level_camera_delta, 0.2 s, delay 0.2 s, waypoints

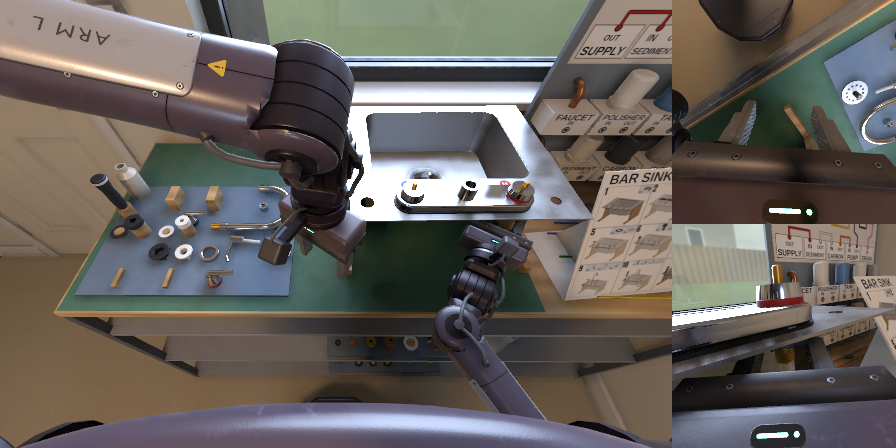R 352 444 381, 54 -20 82, 84 0 -55, 43. L -19 401 231, 0 100 0, -80 0 60, 63. Base. Head 0 53. Camera 645, 0 80 60, 100 0 0

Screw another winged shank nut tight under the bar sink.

R498500501500468500495 L501500499500500500500 B500500500 E501497
